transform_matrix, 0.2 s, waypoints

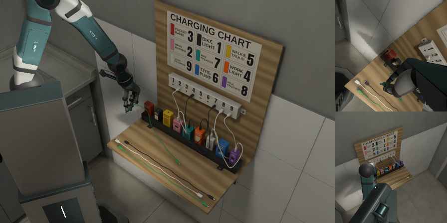R 72 -357 1043, -32 27 -91, 45 -80 -40, 0, tips 15 35 124, 16 54 126, 7 45 62. Base. Camera -987 -168 1989, 70 -24 -67, -32 -95 0
matrix: 0.831 0.454 -0.323 0.072 0.540 -0.799 0.267 -0.357 -0.137 -0.395 -0.908 1.043; gripper: 0.000; thumb: 0.015 0.035 0.124; index: 0.016 0.054 0.126; middle: 0.007 0.045 0.062
base: 0.000 0.000 0.000

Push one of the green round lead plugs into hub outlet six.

matrix: 0.830 0.455 -0.322 0.073 0.540 -0.798 0.266 -0.357 -0.136 -0.395 -0.909 1.043; thumb: 0.018 0.047 0.120; index: 0.019 0.042 0.121
base: -0.015 0.000 0.002
